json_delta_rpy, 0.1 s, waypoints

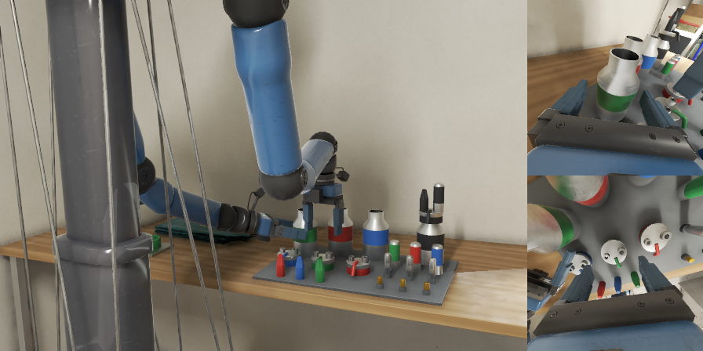R 517 -142 959, 0 0 -100, -10 -100 0, 80. L 590 -24 923, 67 -69 -26, -72 -70 0, 94. Base. Camera -774 -730 1338, 85 51 -16, 51 -86 -3

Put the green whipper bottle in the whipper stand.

{"right": {"position": {"x": -0.9, "y": 0.5, "z": -0.1}}, "left": {"position": {"x": 17.7, "y": -16.5, "z": -7.3}, "rotation": {"roll": 0.2, "pitch": 0.3, "yaw": -0.1}}, "base": {"forward": -0.4, "left": -0.5, "turn_left": 0.0}}
